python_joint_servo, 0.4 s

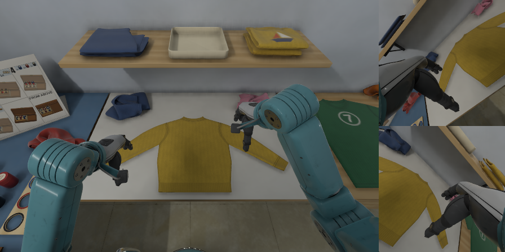R joints 29 17 -26 127 11 -108 32, 446 -158 233, 0 0 -100, 100 2 0, 96, tips 15 -9 124, 21 103 125, 4 104 125. L joints 4 12 -14 142 1 -104 18, 365 191 190, 0 0 -100, -100 2 0, 96, tips 15 9 124, 21 -103 125, 4 -104 125. Torso joints 392. Base. Head 0 50. Camera 119 0 644, 65 0 -76, 0 -100 0
right.servo_j([0.514, 0.304, -0.454, 2.215, 0.197, -1.887, 0.560])
right.gripper.move(0.096)
right.move_thumb(0.015, -0.009, 0.124)
right.move_index(0.021, 0.103, 0.125)
right.move_middle(0.004, 0.104, 0.125)
left.servo_j([0.074, 0.205, -0.245, 2.481, 0.026, -1.809, 0.308])
left.gripper.move(0.096)
left.move_thumb(0.015, 0.009, 0.124)
left.move_index(0.021, -0.103, 0.125)
left.move_middle(0.004, -0.104, 0.125)
torso.move(0.392)
base.move(0.000, 0.000, 0.000)
head.move(-0.001, 0.867)

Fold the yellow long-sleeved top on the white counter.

right.servo_j([0.440, 0.405, -0.358, 2.220, 0.347, -1.760, 0.435])
right.gripper.move(0.059)
right.move_thumb(0.015, 0.011, 0.124)
right.move_index(0.021, 0.083, 0.126)
right.move_middle(0.004, 0.083, 0.125)
left.servo_j([0.047, 0.276, -0.150, 2.410, 0.200, -1.683, 0.206])
left.gripper.move(0.059)
left.move_thumb(0.015, -0.011, 0.124)
left.move_index(0.021, -0.083, 0.126)
left.move_middle(0.004, -0.083, 0.125)
head.move(-0.001, 0.864)
